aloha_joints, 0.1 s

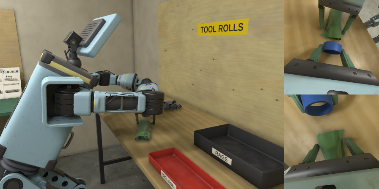R joints 116 15 -93 93 80 -71 16, 518 34 18, 12 24 -96, 89 -45 0, 86. L joints 115 34 -93 69 133 -78 -90, 562 129 47, -33 -63 -70, -89 46 0, 57. Torso joints 344. Base. Camera 11 -1136 501, 37 90 -24, 92 -39 -2
[2.005, 0.588, -1.630, 1.203, 2.325, -1.370, -1.578, 0.52, 2.025, 0.265, -1.621, 1.629, 1.399, -1.240, 0.284, 0.78, 0.344, 0.000, 0.000, 0.000]

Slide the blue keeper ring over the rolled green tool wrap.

[2.006, 0.588, -1.630, 1.202, 2.325, -1.370, -1.578, 0.47, 2.023, 0.265, -1.622, 1.629, 1.398, -1.239, 0.283, 0.74, 0.344, 0.000, 0.000, 0.000]
